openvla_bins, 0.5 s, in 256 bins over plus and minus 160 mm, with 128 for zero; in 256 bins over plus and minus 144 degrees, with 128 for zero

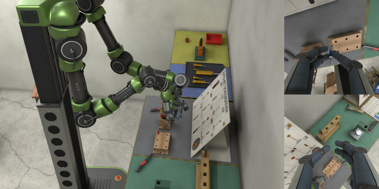R 167 100 1557, 36 92 15, -79 39 -47, 11, tips 0 -12 146, 12 17 146, -12 14 146. L 154 141 1825, -9 79 61, -47 51 -72, 3, tips 0 7 144, 12 -17 146, -12 -9 146. Base. Camera 2223, -2 -78 -62

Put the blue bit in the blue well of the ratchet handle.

128 128 128 128 128 128 22 128 128 128 128 128 128 128 128 128 140 65 141 126 121 120 1 128 128 128 128 128 128 128 128 128 128 128 128
